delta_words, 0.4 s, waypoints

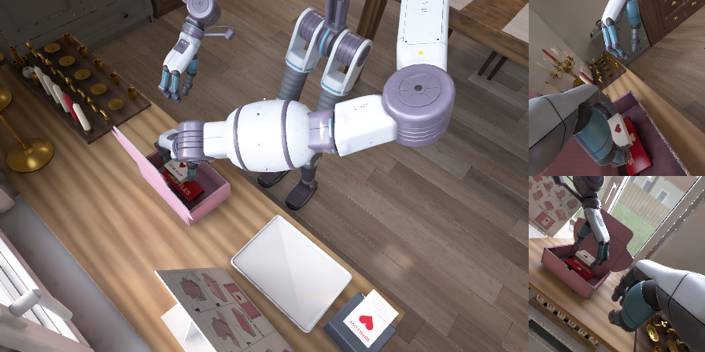R -207 806 821, -12 98 -17, -56 -21 -80, 19, tips 22 39 153, 30 78 154, 6 77 154. L -183 853 585, -4 100 -4, 70 0 -72, 70, tips 22 -13 153, 30 -104 155, 6 -104 155. Camera 1720, 5 83 55, 100 -6 0

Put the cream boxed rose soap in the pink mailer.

R right 0t500500500i500500500m500500499 L left 1 down 9 close 15t501489499i500506500m500505499
